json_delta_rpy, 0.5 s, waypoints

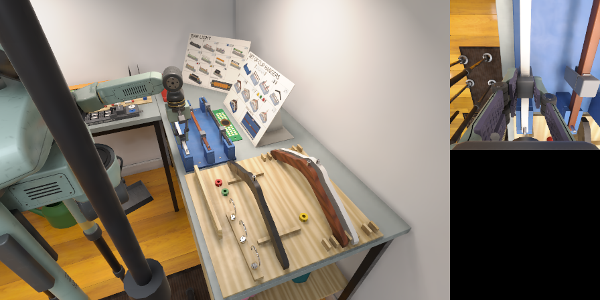R 502 305 87, 0 0 -100, 100 -4 0, 21. Base. Camera 376 -520 681, 27 73 -63, 93 -37 -3

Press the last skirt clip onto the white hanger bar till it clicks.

{"arm": {"position": {"x": 0.5, "y": -0.7, "z": -4.6}, "rotation": {"roll": 0.2, "pitch": 0.0, "yaw": 0.0}, "grip": 0.00}, "base": {"forward": 0.0, "left": -0.1, "turn_left": 0.0}}
